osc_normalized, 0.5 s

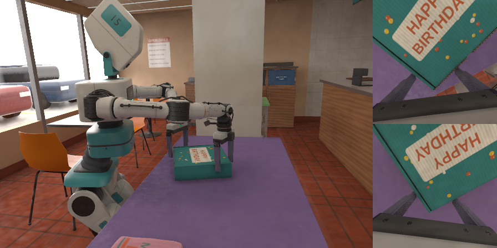R 569 -105 55, 0 -1 -100, 64 77 0, 118. L 360 116 54, -1 0 -100, -64 -77 0, 128. Base. Camera 321 -1222 529, 6 97 -23, 100 -8 -4

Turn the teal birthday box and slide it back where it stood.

[0.000, 0.000, 0.000, 0.000, 0.000, 0.000, -0.85, -0.001, -0.001, 0.002, -0.001, -0.013, 0.001, -0.84, 0.000, 0.000, 0.000]
